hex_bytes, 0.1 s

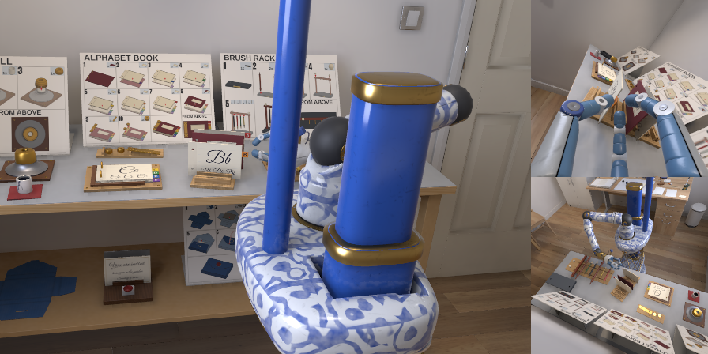R 14 572 1450, -100 4 4, 4 -5 100, 20, tips 0 -18 146, 16 9 146, -15 9 147. Base. Camera 1476, 3 41 91, 100 -6 0

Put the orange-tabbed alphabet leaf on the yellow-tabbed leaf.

7FC806815800800800DBB800800800800800800800800800800800800
